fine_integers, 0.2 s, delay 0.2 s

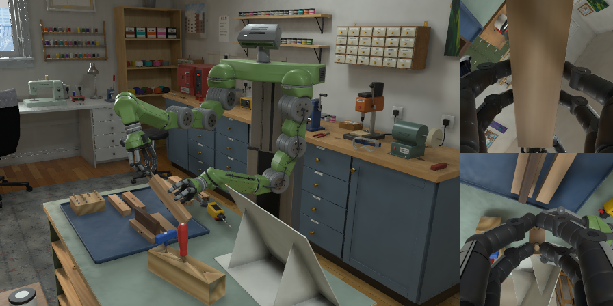R 681 -90 253, -4 33 -94, -100 -5 3, 0, tips 18 -7 146, 18 6 146, -18 10 146, -18 -10 146. L 670 14 164, 100 2 -4, 1 63 77, 42, tips 18 30 145, 18 -29 145, -18 -29 145, -18 30 145. Base. Camera 1688 1002 747, -78 -56 -28, -58 81 2
68146,-8985,25270,-21010,20075,3843,0,1848,-659,14596,1842,646,14577,-1842,1034,14629,-1842,-967,14601,67032,1415,16438,6917,15011,6973,4218,1812,2952,14498,1842,-2866,14466,-1842,-2869,14477,-1842,2957,14540,0,0,0

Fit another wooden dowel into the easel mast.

68130,-8985,25204,-21011,20080,3837,1548,1848,-1596,14702,1842,1568,14667,-1842,1686,14623,-1842,-1570,14699,67037,1378,16518,6914,15007,6976,2757,1826,-1703,11989,1942,3135,9665,-1742,3180,9631,-1742,-3244,10241,-1,2,1
